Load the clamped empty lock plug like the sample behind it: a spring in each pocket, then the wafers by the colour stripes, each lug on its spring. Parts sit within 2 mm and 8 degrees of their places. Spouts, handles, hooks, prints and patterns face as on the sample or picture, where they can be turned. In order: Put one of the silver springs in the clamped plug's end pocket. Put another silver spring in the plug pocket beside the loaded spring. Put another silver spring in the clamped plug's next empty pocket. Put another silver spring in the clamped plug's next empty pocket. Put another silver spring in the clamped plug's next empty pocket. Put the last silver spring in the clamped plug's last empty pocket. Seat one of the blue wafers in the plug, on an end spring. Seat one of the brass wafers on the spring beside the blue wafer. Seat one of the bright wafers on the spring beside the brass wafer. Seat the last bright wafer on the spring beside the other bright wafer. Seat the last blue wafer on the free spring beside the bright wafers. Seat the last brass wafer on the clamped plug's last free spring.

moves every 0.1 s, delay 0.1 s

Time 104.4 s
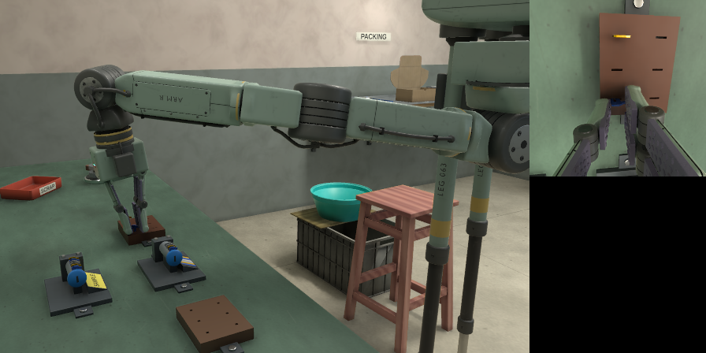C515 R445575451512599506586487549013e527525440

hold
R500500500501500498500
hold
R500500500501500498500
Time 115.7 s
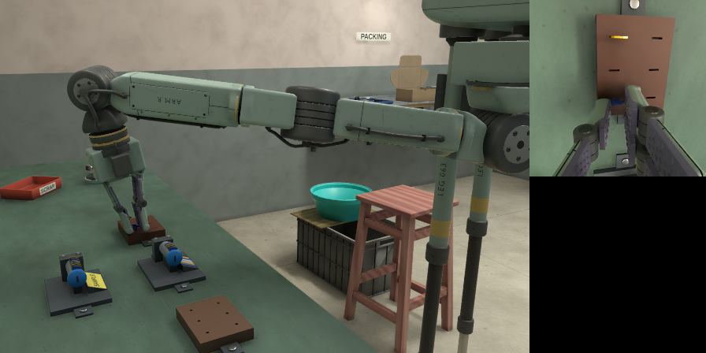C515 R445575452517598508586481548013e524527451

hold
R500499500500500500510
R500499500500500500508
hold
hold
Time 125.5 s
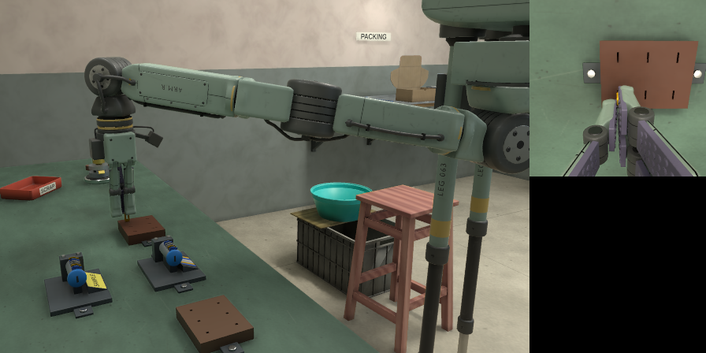C515 R436572465500600500547500412000e524524452

R511479483
R518483471
R525489462
R529494456
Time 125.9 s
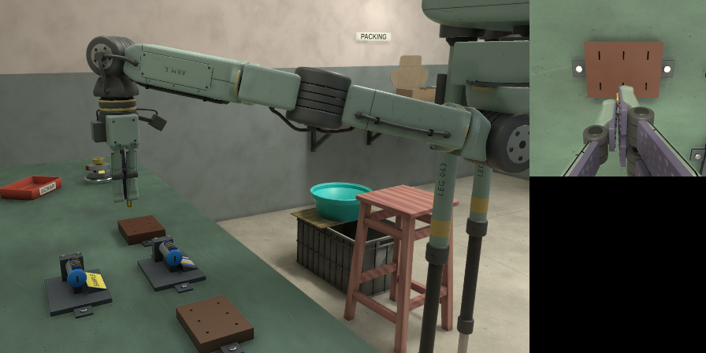C515 R440563458500600500547500412000e527519441

R531497454
R531499454
R529500458
R525502463
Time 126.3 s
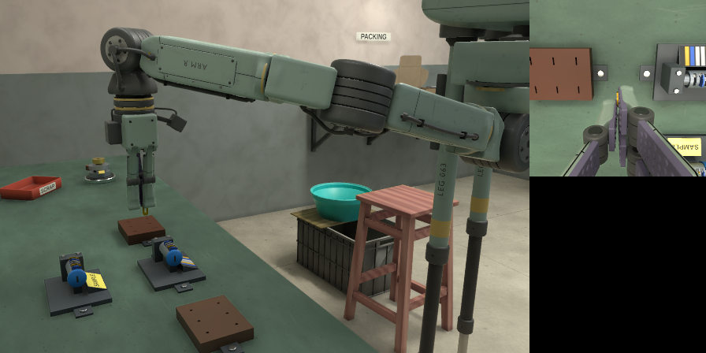C515 R453561440499600500547500412000e539516417

R521504467
R516506475
R512508482
R506508490
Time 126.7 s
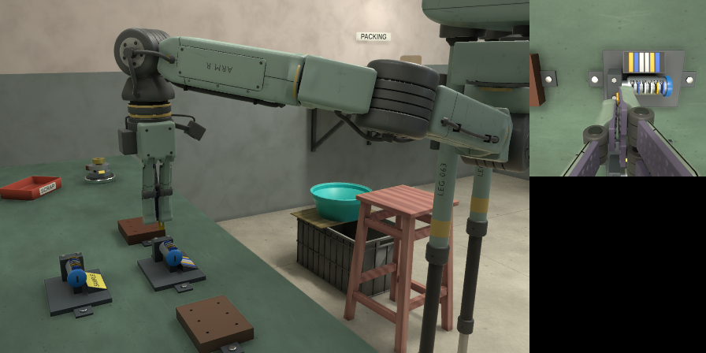C515 R462563426500600500547501412000e548517404

R502507497
R500505500
hold
hold
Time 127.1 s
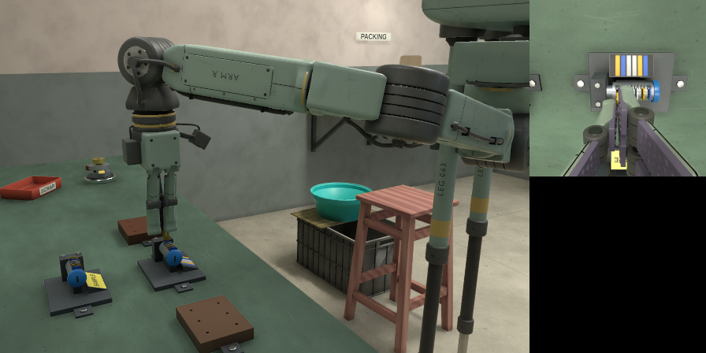C515 R463565424500600500547500412000e550518402

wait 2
R499502499
R499504499
R500505500
R500504500
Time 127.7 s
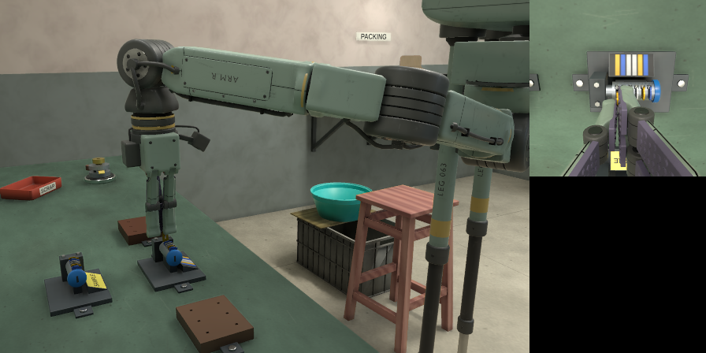C515 R463566423500600500547500412000e550518402

R500504500
R500504500
R500505500
R500503500
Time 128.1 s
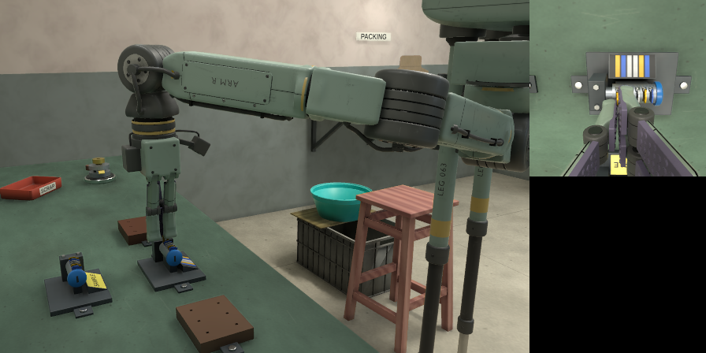C515 R463568423500600500547500412000e550519402

hold
hold
hold
R500500500500500500510
hold
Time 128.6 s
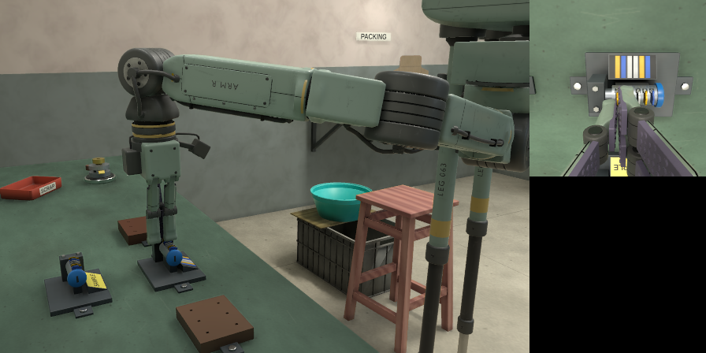C515 R463569423500600500547500412000e550520401

R500498500500500500506
R500496499
R500491499
R500487501
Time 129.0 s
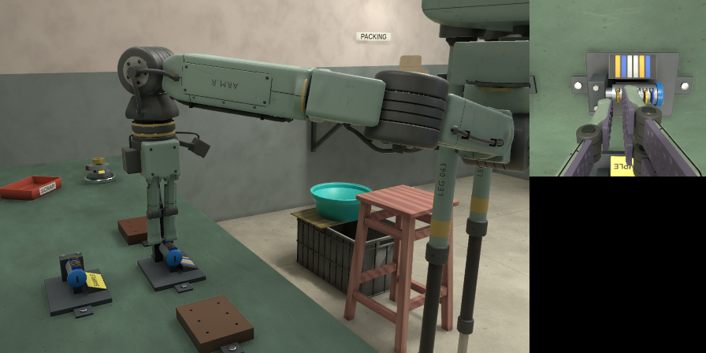C515 R463568423500600500547500412007e550519402

R500488501
R500493500
hold
hold
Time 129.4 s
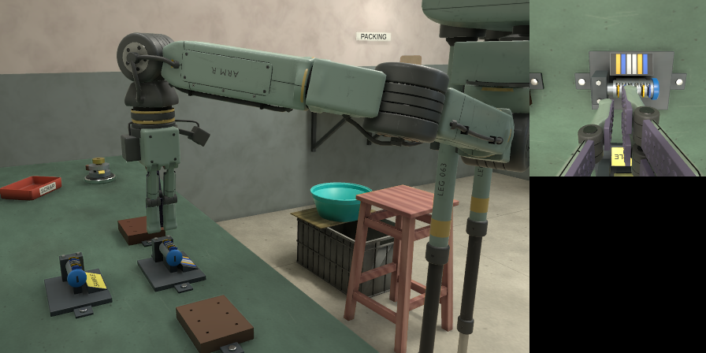C515 R463564424500600500547500412007e550517402

hold
R500495500500500500540
R500488500500500500540
R500478500500500500540
R500471500500500500540
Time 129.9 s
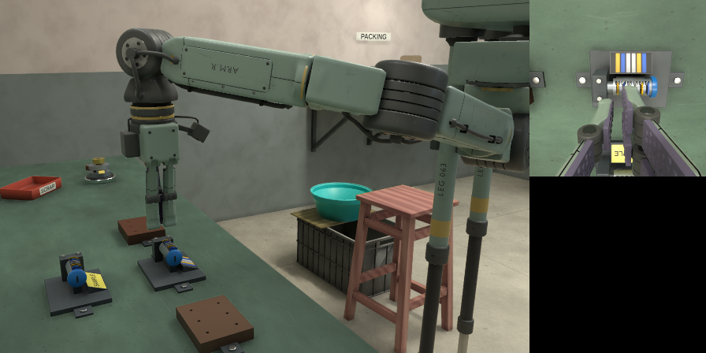C515 R463562423500600500547500412010e550516403

R500467500500500500540
R500468501500500500534
R500475500
R500482500
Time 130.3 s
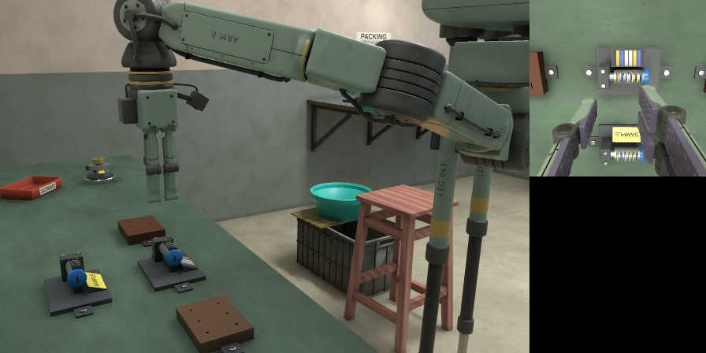C515 R463549423500600500547500412043e549510406

R500491500
hold
hold
hold
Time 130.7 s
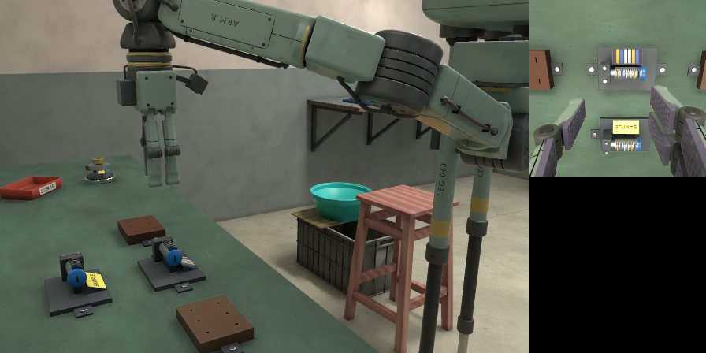C515 R463544423500600500547500412060e549508408

hold
hold
hold
hold
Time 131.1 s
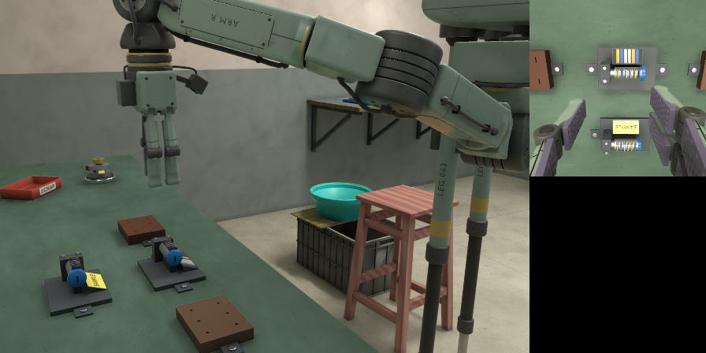C515 R463544423500600500547500412060e549508408

hold
hold
hold
hold
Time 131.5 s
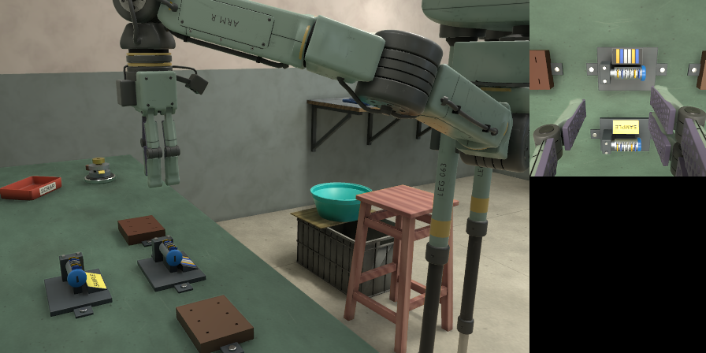C515 R463544423500600500547500412060e549508408

done
